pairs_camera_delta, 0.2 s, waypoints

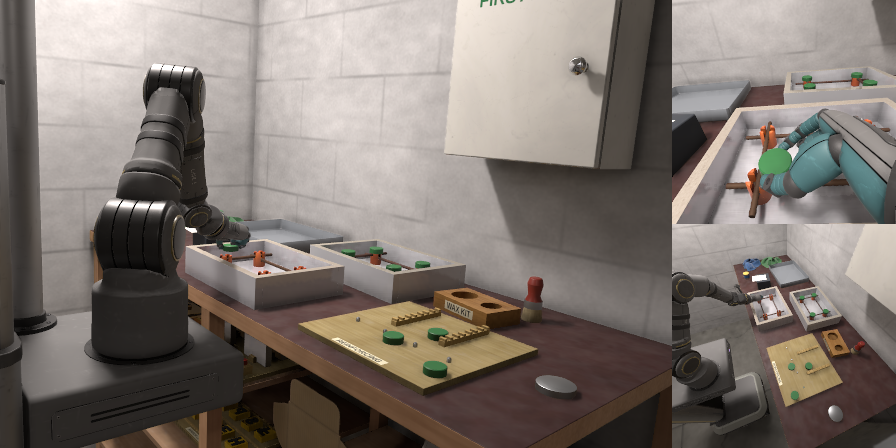R -249 51 1381, -28 50 82, 94 -1 33, 21, tips 12 16 105, 12 60 105, 6 38 52. Camera 1199, 6 -98 -17

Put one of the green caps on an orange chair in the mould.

position x=-14 y=+6 z=+20 rotation rx=-0.5 ry=+0.4 rz=-0.4 grip=-15 thumb thumb_x=+1 thumb_y=+12 thumb_z=-2 index index_x=+2 index_y=-11 index_z=-2 middle middle_x=+0 middle_y=+0 middle_z=+0
